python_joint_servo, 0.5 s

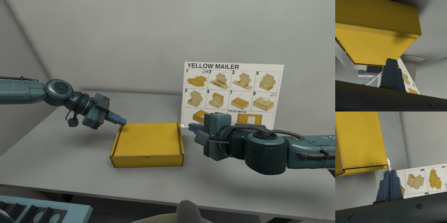R joints 91 47 -104 139 18 -54 6, 429 -32 167, 70 55 -46, 50 8 86, 0. L joints -49 117 31 110 146 -33 101, 463 221 128, 26 -66 -71, 96 21 16, 0. Torso joints 341. Base. Head 7 39. Camera 114 10 480, 77 10 -63, 12 -99 0
right.servo_j([1.593, 0.818, -1.819, 2.419, 0.309, -0.945, 0.099])
right.gripper.move(0.000)
left.servo_j([-0.857, 2.049, 0.535, 1.916, 2.554, -0.572, 1.768])
left.gripper.move(0.000)
torso.move(0.341)
base.move(0.000, 0.000, 0.000)
head.move(0.123, 0.681)

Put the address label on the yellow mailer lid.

right.servo_j([1.540, 0.350, -1.753, 2.221, 0.326, -1.200, 0.199])
left.servo_j([-0.854, 2.048, 0.535, 1.916, 2.554, -0.574, 1.769])
torso.move(0.339)
